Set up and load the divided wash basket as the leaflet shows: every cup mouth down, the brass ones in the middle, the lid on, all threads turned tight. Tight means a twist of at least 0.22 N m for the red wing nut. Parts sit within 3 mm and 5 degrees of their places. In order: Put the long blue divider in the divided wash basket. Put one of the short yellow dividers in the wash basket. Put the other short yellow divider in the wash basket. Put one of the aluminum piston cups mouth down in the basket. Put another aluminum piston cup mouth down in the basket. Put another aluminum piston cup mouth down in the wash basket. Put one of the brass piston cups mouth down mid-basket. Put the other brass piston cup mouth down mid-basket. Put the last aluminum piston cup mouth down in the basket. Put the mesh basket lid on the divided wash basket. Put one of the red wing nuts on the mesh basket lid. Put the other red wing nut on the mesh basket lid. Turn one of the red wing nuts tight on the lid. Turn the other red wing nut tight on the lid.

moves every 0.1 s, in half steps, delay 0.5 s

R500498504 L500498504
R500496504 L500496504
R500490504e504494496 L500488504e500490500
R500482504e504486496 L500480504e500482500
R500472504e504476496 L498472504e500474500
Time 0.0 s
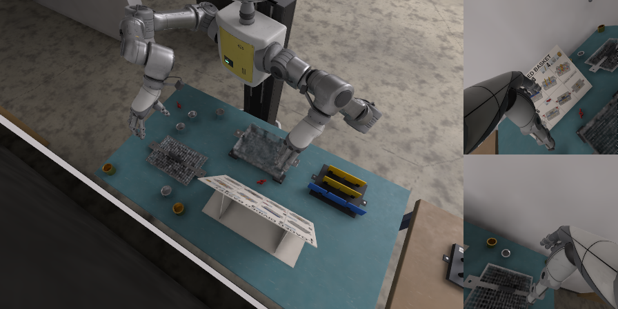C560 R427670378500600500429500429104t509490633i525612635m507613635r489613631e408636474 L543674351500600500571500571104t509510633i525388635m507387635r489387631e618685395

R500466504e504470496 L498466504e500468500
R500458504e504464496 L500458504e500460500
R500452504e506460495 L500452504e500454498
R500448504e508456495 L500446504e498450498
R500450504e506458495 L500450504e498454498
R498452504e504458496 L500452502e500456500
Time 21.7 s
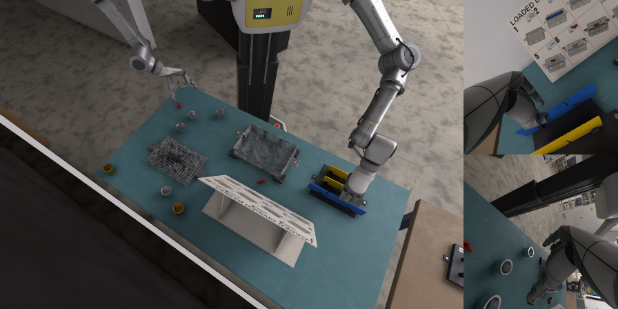C560 R438708451533583454582500558074t509490633i517612634m506547580r489543572e382583476 L602728333496600493554508584008t516466634i517433636m507453580r490457571e649656435

hold
L496514502
L492528505t500498500i500502500
L492534505t501494500i501505500
L496532502i501505500
L500528502t501495500i501506500
L500524502t501496500i501505500
L500514502t501496500i501506500
Lt501496500i500505500
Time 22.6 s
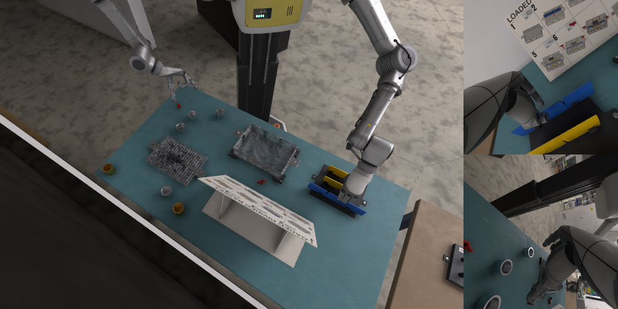C560 R438708451533583454582500558074t509490633i517612634m506547580r489543572e382583476 L601733333496600494554507584004t516464634i517435636m507453580r490457571e646658435

Lt500499500i500503499
Lt501487495i502515494m500500498r500499499
Lt503473488i505525487m500500496r500500497
Lt505465482i507532481r500500497
Lt504465482m500500497r500500497
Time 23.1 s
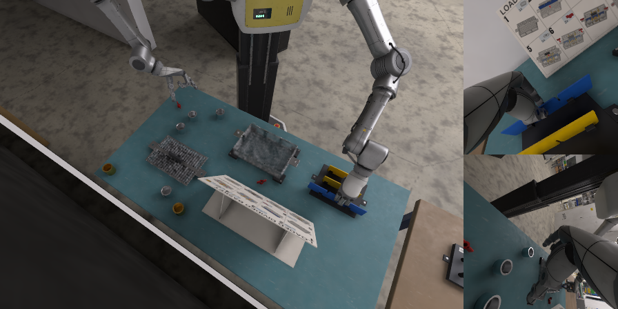C560 R438708451533583454582500558074t509490633i517612634m506547580r489543572e382583476 L600739333496600493554508584000t517458635i518442636m507453580r490457571e644660435

Lt504466483i507534481m500500497r500500497
L502486504t504467483m500500497r500500497
L502464504t504467483m500500497r500500497
L495446509t504467483m500500497r500499497
L484436518t504467483m500500497r500499497
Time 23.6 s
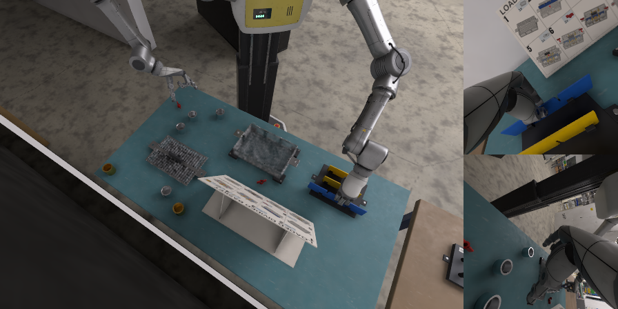C560 R438708451533583454582500558074t509490633i517612634m506547580r489543572e382583476 L600739333496600493554508584000t517456634i518444635m507453576r490457568e644660435

L463434534t504467483m500500497
L437440555t504467483m500500497r500499498
L421448569500502500500t504467483m500499498e512514523
L414456576t504467483m500499498r499499499e504520520
L412464578500500500500t503467483m500499499r499498499e492528517
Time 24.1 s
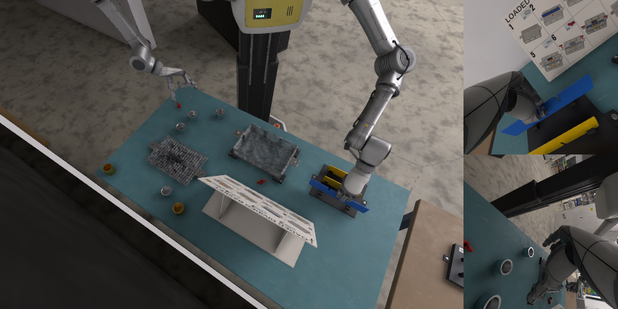C560 R438708451533583455582500558074t509490633i517612634m506547580r489543572e382583476 L599729334496600493554508584000t517456634i518444636m507453571r490456563e648658437

L410470578500500500500t503467483
L408476578t503467483
L408480580500502498500t503467483
L408484580t503467483
L408488580t503467483
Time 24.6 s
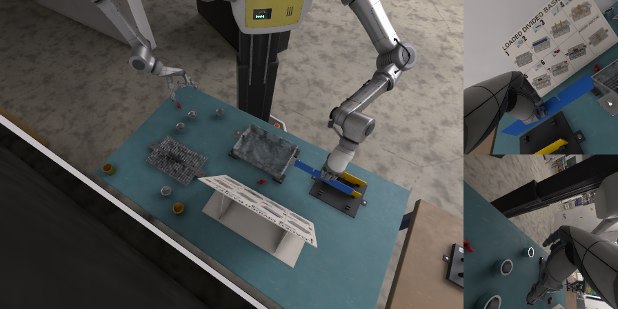C560 R438708451533583454582500558074t509490633i517612634m506547580r489543572e382583476 L578715352497600492554508584000t517456634i518444636m507452568r489454560e651663444

L408496582500500500500t503467483i507535480
L408502580t503467483
L414512576500500498500t503467483
L423524569t503467483e439538513
L445536550t503467483e457528515
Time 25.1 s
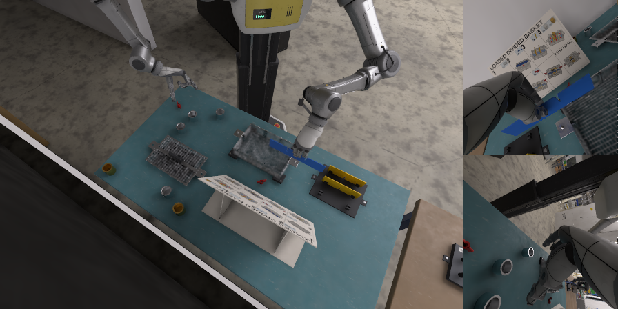C560 R438708451533583454582500558074t509490633i517612634m506547580r489543572e382583476 L553710373498600492554508584000t517456634i518444636m507451568r489453560e641674447

R502498502 L476542523t503467483
L497534506t503467483
L504514502t503467483
Lt503467483
Lt503467483
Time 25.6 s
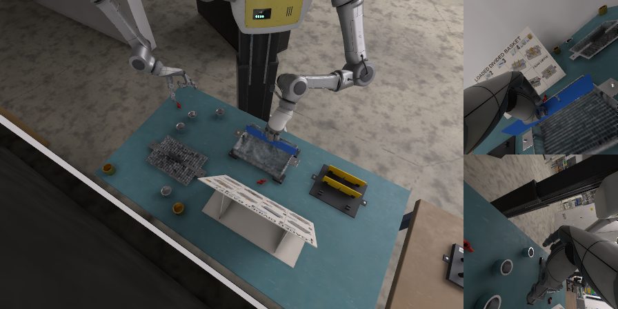C560 R438708451533583454582500558074t509490633i517612634m506547580r489543572e382583476 L532715391499600491554508584000t517456634i518444636m507451568r489453560e626685451

Lt503467483
Lt503467483
Lt503467483
Lt503467483
Lt503467483
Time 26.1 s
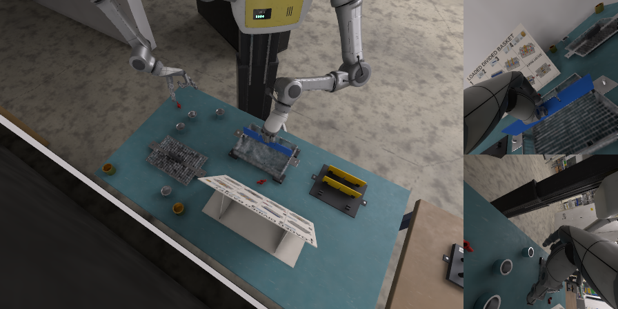C560 R438708451533583454582500558074t509490633i517612634m506547580r489543572e382583476 L531720392499600491554508584000t517456634i518444636m507451568r489453560e625686453

Lt503467483
Lt503467483
Lt503467483
L502502502t503467483
L502510502498498500500t503467483
L502518502498496498500t503467484
L502520502t503467484
L500516502498498498500t503467483
L498512504t503467483
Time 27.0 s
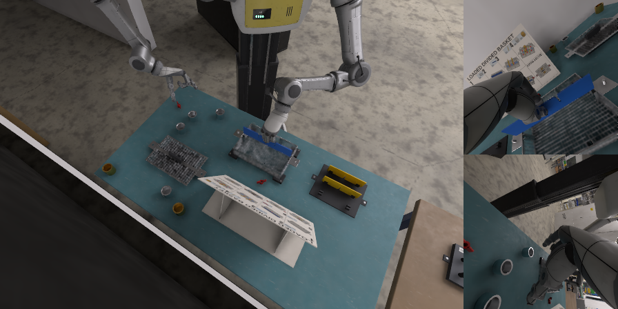C560 R438708451533583454582500558074t509490633i517612634m506547580r489543572e382583476 L531720392499600491554508584000t517456634i518444636m507451568r489453560e625686453

L496508504500500502500t503467483
L500506502500500504500t503467483
L504508500503500506500t503467484
L506512499t502467484
L506512501502500504500t502467484
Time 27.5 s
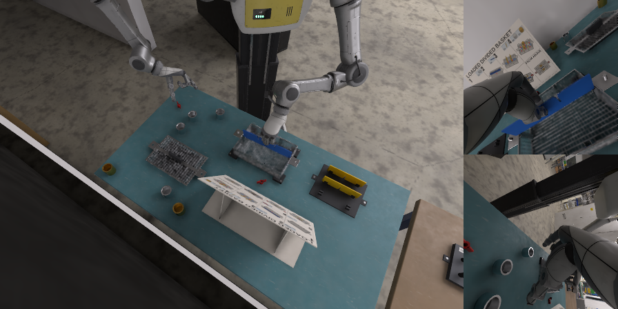C560 R438708451533583454582500558074t509490633i517612634m506547580r489543572e382583476 L531725392501599490552508585000t517456634i518444636m507451568r489453560e624688456

L504508502t502467483
Lt502467483
Lt502467483
Lt502467484
Lt502467484
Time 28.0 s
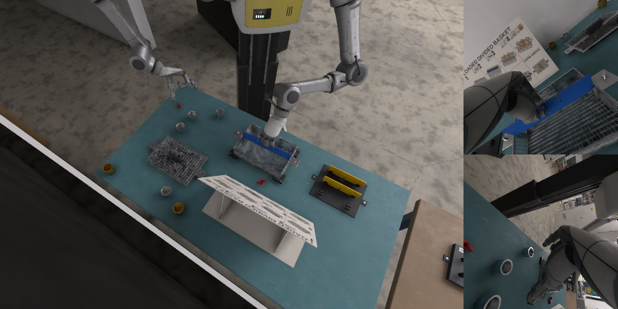C560 R438708451533583454582500558074t509490633i517612634m506547580r489543572e382583476 L531728392497600492552508585000t517456634i518444636m507451568r489453560e625689457

Lt502467484
Lt502467484
Lt502467483
Lt502467483
Lt502467483
L500504504t502467484
L500520504t502467484
L502534502t502467484
L502540502498500500500t502467483
L500536502t502467483
L500526504t502467483e496502504
L502514502t502467483
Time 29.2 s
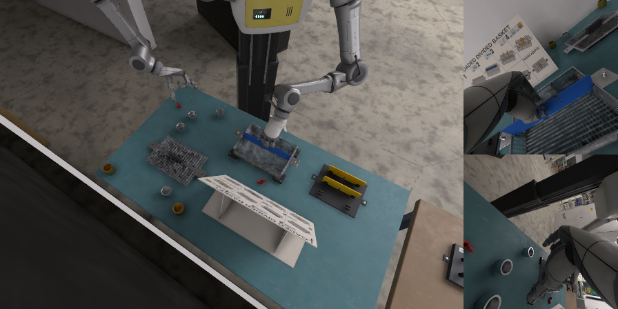C560 R438708451533583454582500558074t509490633i517612634m506547580r489543572e382583476 L531731392497600492552508585000t517456634i518444636m507451568r489453560e624689458

Lt502467484
Lt502467484
Lt502467483
Lt502467483
Lt502467483
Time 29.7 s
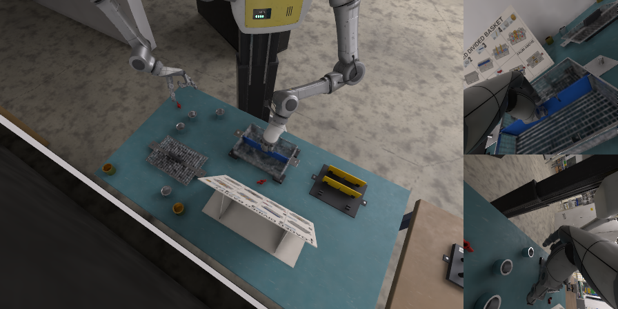C560 R438708451533583454582500558074t509490633i517612634m506547580r489543572e382583476 L531739392497600491552509585000t517456634i518444636m507451568r489453560e623691461

Lt502469485i507534481
Lt500484494i503517493
L502498502498500498500t500501500i501500500
Li499500500
L500498502500500502500t500501500i498500500
L502484502i499500499
L502462502t500499500i500501499
L510446497t500502500i500498499
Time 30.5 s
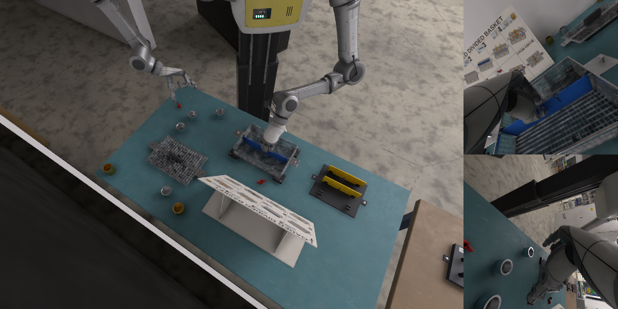C560 R438708451533583454582500558074t509490633i517612634m506547580r489543572e382583476 L532739392497600491552509585000t517457634i520442636m507451568r489453560e623691461

L525440489t499506499i499493499m500501503r500502503
L555452472502500500500t499510499i499489498m500500505r500501505
L587472452t499507500i499492500m500501508r500501506e570456474
L608486442t499503501i499497501r500501506
L612488438500502500500m500499504r501501505
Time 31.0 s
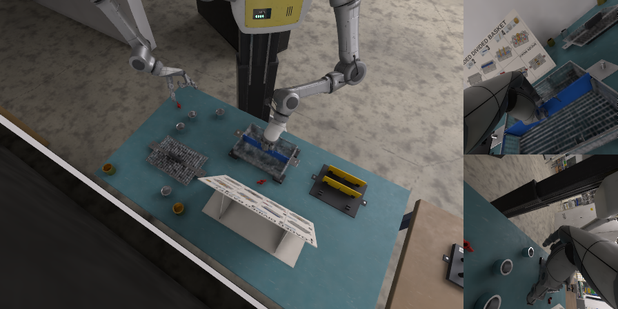C560 R438708451533583454582500558074t509490633i517612634m506547580r489543572e382583476 L532732391496600491552510585000t517459635i518441636m507451568r489453560e625689459

L612490440t500499500m500500502r501502504
L610490440502502502500m500500502
L610490440m500500502r500501502
L610490440m500500502
L612490440500500500500e548432483
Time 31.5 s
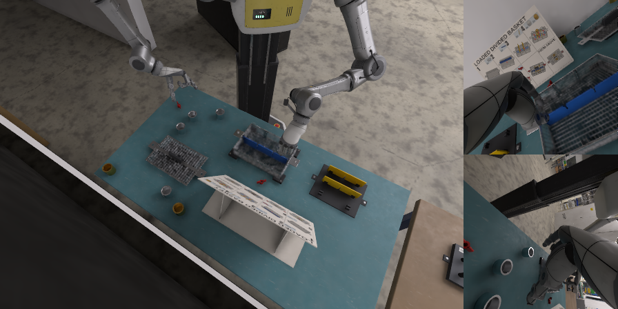C560 R438708451533583454582500558074t509490633i517612634m506547580r489543572e382583476 L555725378497600492552509585009t516467635i516432636m507452576r489455568e642678454

L612490440m499501502
L607496442
L599506447500500500500m500500501
L570518460
L528532481
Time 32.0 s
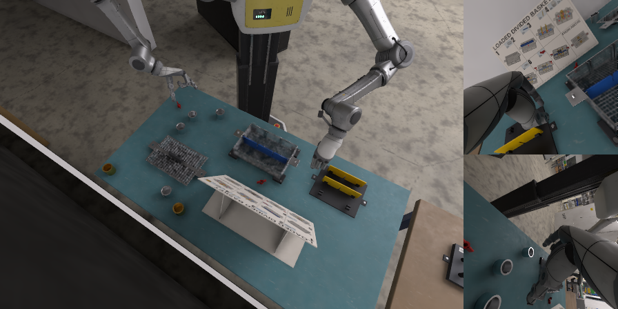C560 R438708451533583454582500558074t509490633i517612634m506547580r489543572e382583476 L585723361496600493553508584008t516466634i516432636m507453579r489457572e658661451

L504532498
hold
hold
L500498504
hold
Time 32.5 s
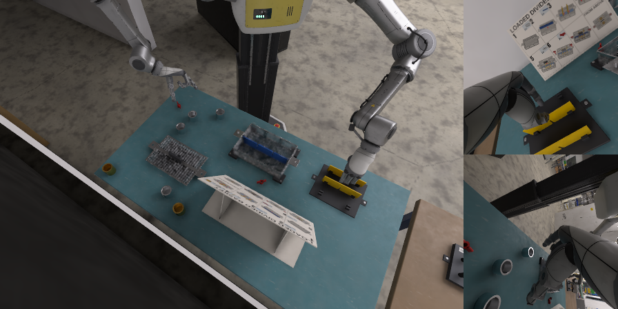C560 R438708451533583454582500558074t509490633i517612634m506547580r489543572e382583476 L605727348496600494554508584008t516466634i516432636m507453581r489457572e662651446

hold
hold
hold
hold
L500500502
L500512502
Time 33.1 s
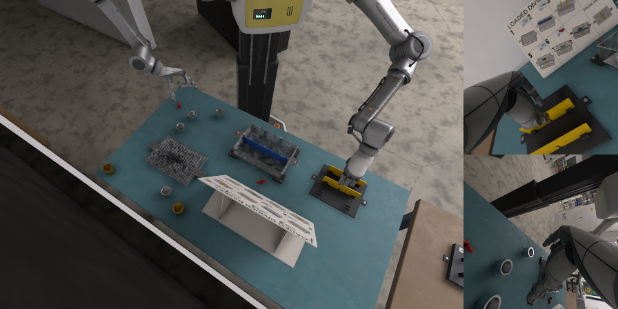C560 R438708451533583454582500558074t509490633i517612634m506547580r489543572e382583476 L605729349496600493554508584008t516466634i516432636m507453581r489457572e661653446

L498526502t500499500i500502500
L496532502t501495500i501505500
L498530502i501505500
L500526500t501496500i501505500
L500522500t500496500i500505500
L500512502t500496500i500505500
Lt501496500i501506500
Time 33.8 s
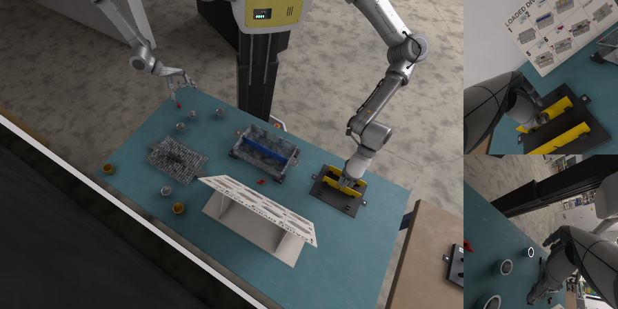C560 R438708451533583454582500558074t509490633i517612634m506547580r489543572e382583476 L604733349496600493554508584005t516465634i517434636m507453581r489457572e659655446

Lt501496500
L502500502t500495498i501507497m500500499
Lt502482492i503519491m500500497r500500497
Lt504470485i506530483m500500496
Lt504467483i506533481r500500497
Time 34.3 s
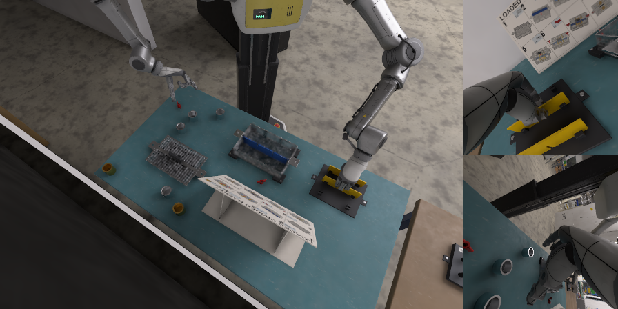C560 R438708451533583454582500558074t509490633i517612634m506547580r489543572e382583476 L604738348496600493554508584000t517459634i518442636m507453581r489457572e657658446

Lt504468484m500500497r500500497
L500484504t504469484i506532482m500500497r500500497
L500464504t504469484m500500497r500500497
L497442506500506500500t504469484m500500497r500500497
L485426512500514500500t504469484m500500497r500499497
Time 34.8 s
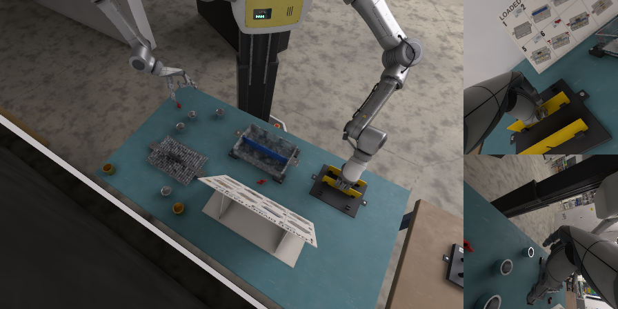C560 R438708451533583454582500558074t509490633i517612634m506547580r489543572e382583476 L604739348496600493553508584000t517456633i518444635m507453577r489457569e657658445

L469416525500526500500t504469484m500500497r500499497
L448410540500540500500t504469484m500500497e532414477
L433414549498550500500t504469484m500499497r500499498e522406465
L425426554500558500500t504469484e507410457
L423440554500562502500t504469484r500498499e493426454
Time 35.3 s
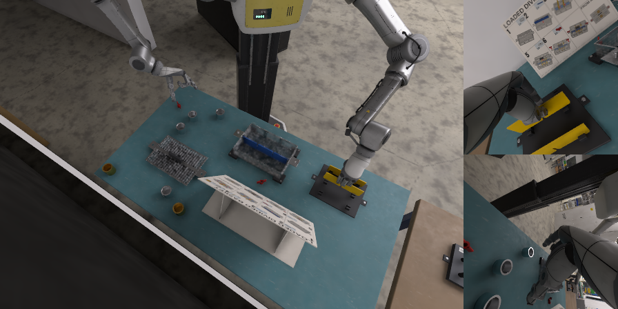C560 R438708451533583454582500558074t509490633i517612634m506547580r489543572e382583476 L603727349496600493557508581000t517456633i518444635m507453572r489456564e661652445

L425452554500564502500t504469484e483446456
L425466554500564500500t504469484
L425474554500564500500t504469484
L421482555500564500500t504469484
L418492557500564500500t504469484
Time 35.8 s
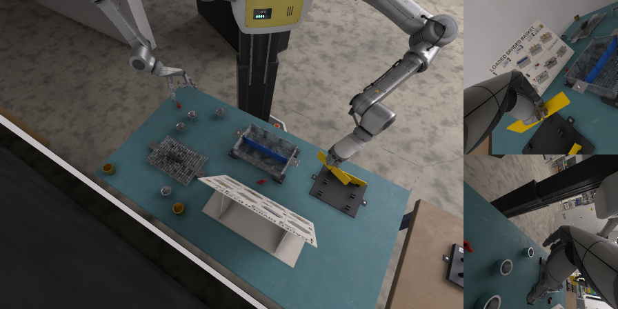C560 R438708451533583454582500558074t509490633i517612634m506547580r489543572e382583476 L585707361493600493588509547000t518456633i518444635m507452568r489455561e666631438

L412510562500562500500t504469484
L408530564500558500500t504469484e426532450
L414548561500552500500t504469484
L425562554500546500500t504469484
L450564538500532500500t504469484
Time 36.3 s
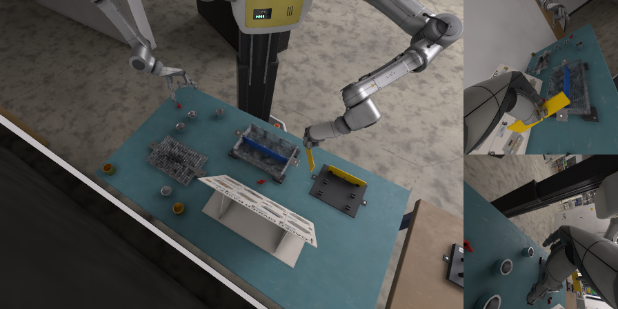C560 R438708451533583454582500558074t509490633i517612634m506547580r489543572e382583476 L564702376491599496599509489000t518456633i518444635m507452568r489454561e657628427

L478554518500514500500t504469484
L497536506t504469484
L504514504t504469484
Lt504469484
L500498502498500500500t504469484
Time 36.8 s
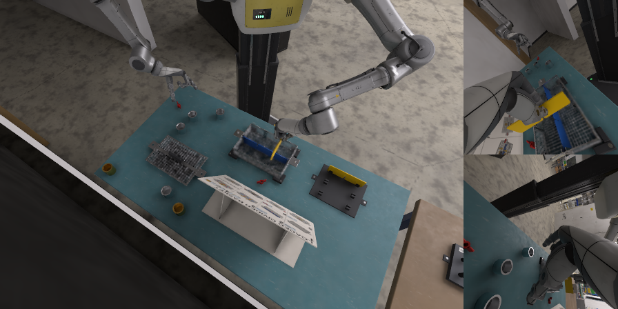C560 R438708451533583455582500558074t509490633i517612634m506547580r489543572e382583476 L543715390490600500585508447000t518456633i518444635m507452568r489454561e638639417

Lt504469484
Lt504469484
Lt504469484
Lt504469484
Lt504469484
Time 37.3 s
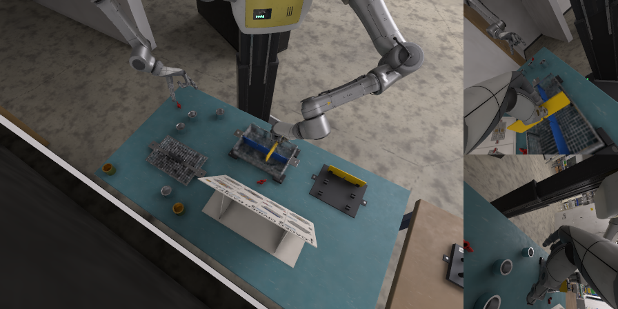C560 R438708451533583454582500558074t509490633i517612634m506547580r489543572e382583476 L542720391490600499584508446000t518456633i518444635m507452568r489454561e636642418

Lt504469484
Lt504469484
Lt504469484
Lt504469484
L502502502t504469484
L500512502502500502500t504469484
L500518500t504469484
L500518502500500502500t504469484
L502514504t504469484e494506501
L503510506t504469484e496500498
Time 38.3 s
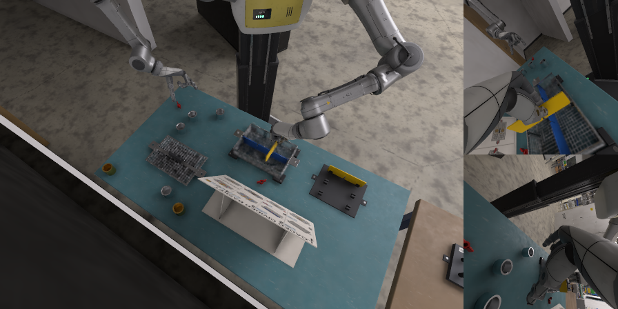C560 R438708451533583454582500558074t509490633i517612634m506547580r489543572e382583476 L542720390490600499584508446000t518456633i518444635m507452568r489454561e636642418

L502506504502500500500t504469484
L502504502506500497500t504469484
L500506498508500495500t504469484
L498510498506500495500t504469484
L500512500t504469484
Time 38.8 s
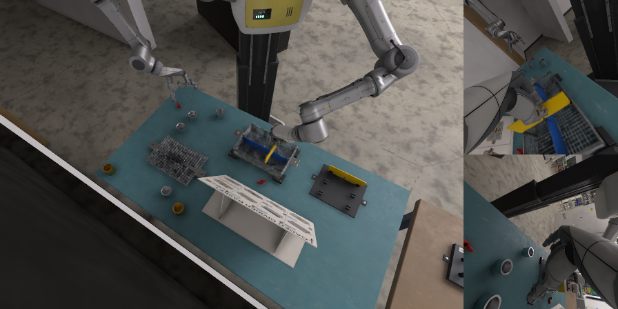C560 R438708451533583454582500558074t509490633i517612634m506547580r489543572e382583476 L542725391489599500584509446000t518456633i518444635m507452568r489454561e635645418

L502506500t504469484
L502500502500500500500t504469484
Lt504469484
Lt504469484
Lt504469484
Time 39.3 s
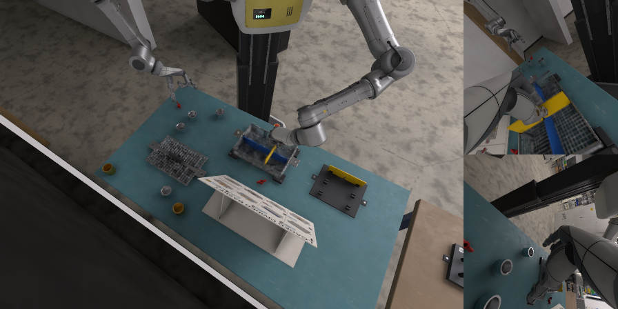C560 R438708451533583455582500558074t509490633i517612634m506547580r489543572e382583476 L542728390492600505584510447000t518456633i518444635m507452568r489454561e631646417

Lt504469484
Lt504469484
Lt504469484
Lt504469484
Lt504469484
L500508502t504469484
L500524502t504469484
L502536504t504469484
L502538504t504469484
L502532502t504469484
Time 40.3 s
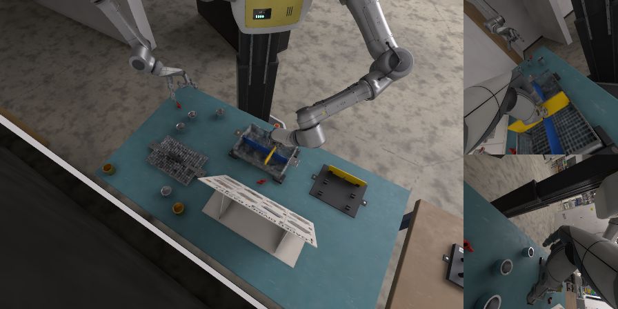C560 R438708451533583454582500558074t509490633i517612634m506547580r489543572e382583476 L542728390492600505584510447000t518456633i518444635m507452568r489454561e631646417

L502522504t504469484
L502512504t505469484i507533481
Lt505469484
Lt505469484
L502498502500500498500t504469485
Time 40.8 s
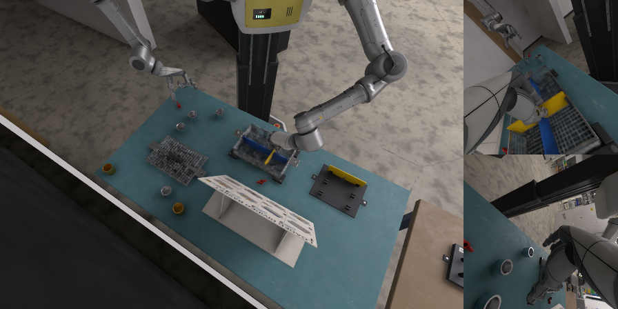C560 R438708451533583454582500558074t509490633i517612634m506547580r489543572e382583476 L542736390492600506584510447000t518456633i518444635m507452568r489454561e628652419

Lt504469485
Lt504469484
Lt504469484
Lt504469484
Lt502479491i504522489
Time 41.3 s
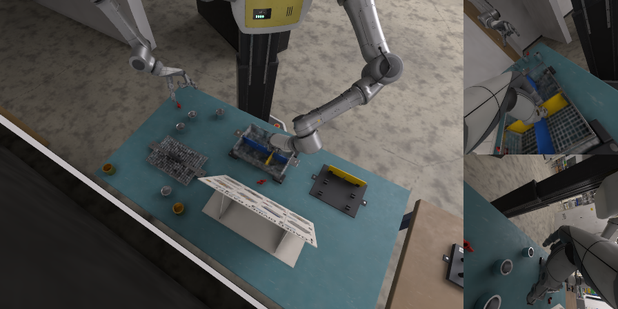C560 R438708451533583454582500558074t509490633i517612634m506547580r489543572e382583476 L542739390492600505584509447000t517456633i518444635m507452568r489454561e627653419

L502498502498500502500t501495498i501505498
Lt500501500i499500500
Li499500500
L500490502t500501500i500500499
L500470502i500500499
L504450504502498498500t500501499i500498499e517466488
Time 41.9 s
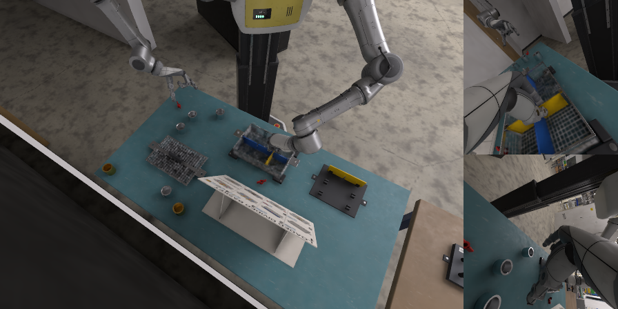C560 R438708451533583454582500558074t509490633i517612634m506547580r489543572e382583476 L542739390492600505584509446000t517457633i518443635m507452568r489454561e627653419

L517436506502490500500t499505500i499493500m500500502r500501502e538458494
L537430508500480500500t499508500i499490500r500501505
L572430514500466500500t499506501m500501507r500503507
L598438516500454500500i499496501m500501504r500502507
L610456508500446502500m500503505r500501505e614452572
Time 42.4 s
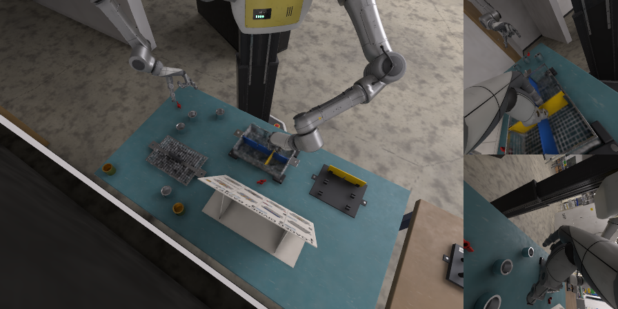C560 R438708451533583454582500558074t509490633i517612634m506547580r489543572e382583476 L542733390493600505584509447000t517460634i518441635m507452568r489454561e630649418

L609476501502440502500i500501500m500502504r500500503
L601494489502438500500
L592508480500438500500r500500501
L588518473500438500500m500499502
L585522469498438500500
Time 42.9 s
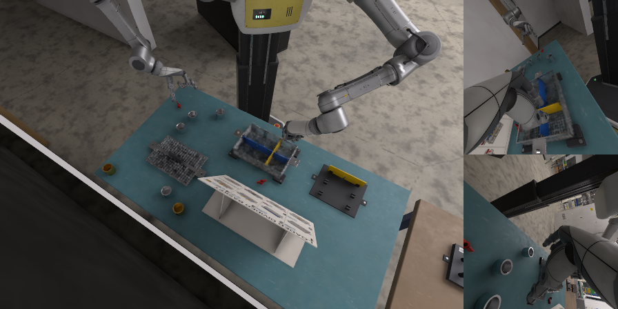C560 R438708451533583454582500558074t509490633i517612634m506547580r489543572e382583476 L562716392492600502597508479008t516467634i516431636m507453575r489457569e656635429

L587522463498436500500
L588520454498438500500m499499501
L590516438498440498500
L586512424498442498500
L578514417498450498500
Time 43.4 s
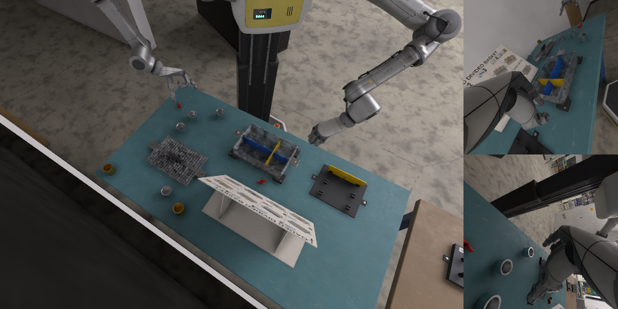C560 R438708451533583454582500558074t509490633i517612634m506547580r489543572e382583476 L586718385492600498593508536008t516467634i517432635m507454579r489456571e672634449

L561520427498462498500
L534532458498478498500
L511538487
L500524500
hold
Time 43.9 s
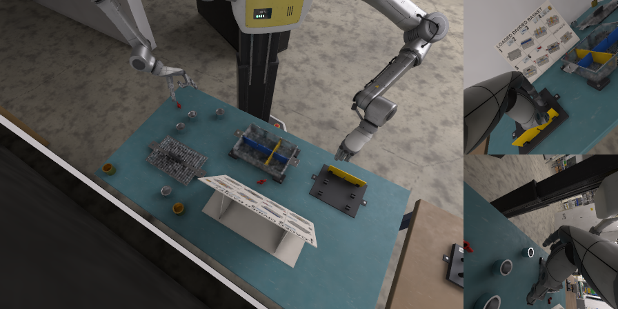C560 R438708451533583454582500558074t509490633i517612634m506547580r489543572e382583476 L609722367494600495562508578008t516467634i517432635m506453580r489456571e673646459

hold
L502500502
hold
hold
L500500502
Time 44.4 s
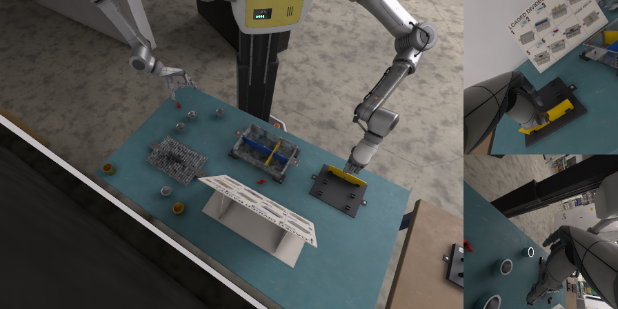C560 R438708451533583454582500558074t509490633i517612634m506547580r489543572e382583476 L613728362495600493554508584008t516467634i517432635m506453580r489456571e669652458

L500500502
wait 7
L500512502
L500526500t500498500
L500532500t501495500i500504500
L500530500
L498528502t501495500i500504500
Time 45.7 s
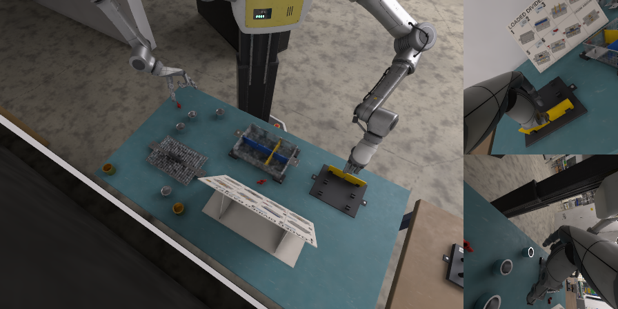C560 R438708451533583454582500558074t509490633i517612634m506547580r489543572e382583476 L613729361495600493554508584008t516467634i517432635m506453580r489456571e669652458

L500524502t501496500i501504500
L500512502t501496500i501504500
Lt500496500i500504500
Lt501496500i500504500
Lt501496500i500504500
